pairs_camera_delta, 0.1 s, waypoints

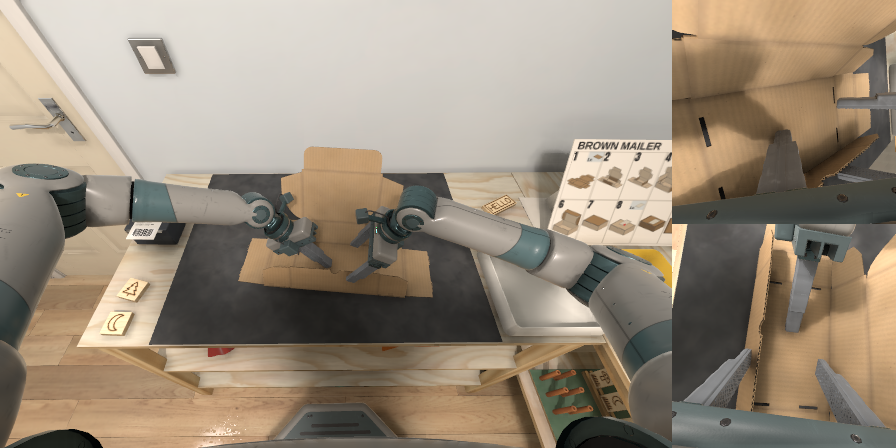R 48 95 759, -41 48 78, 13 -81 57, 93. L -26 106 808, 60 53 60, 79 -31 -52, 0. Base. Head -1 52. Camera 716, 0 -62 -78

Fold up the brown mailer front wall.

R: position x=+2 y=-4 z=+12 rotation rx=+1.0 ry=+0.3 rz=+0.1 grip=-1 | L: position x=-1 y=+12 z=+9 rotation rx=-0.5 ry=-0.5 rz=+0.9 | base forward=+0 left=+0 turn_left=+0.0
